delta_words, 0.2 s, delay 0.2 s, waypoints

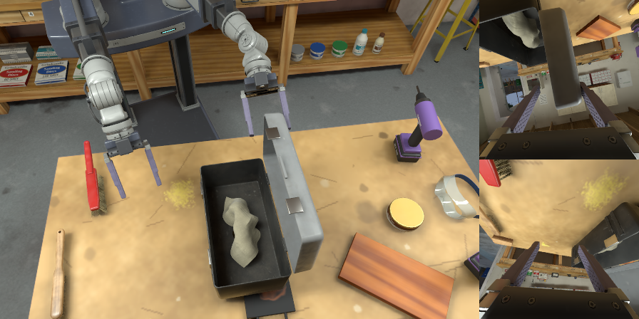R -248 770 452, 26 77 -59, 92 0 40, 80. L 76 665 558, 16 32 -93, 98 -13 12, 80. Camera 921, 0 82 57, 100 0 0

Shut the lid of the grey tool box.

R left 1 near 1 tipaway 0 L left 45 down 7 near 2 tipaway 5 cw 5 tipright 15
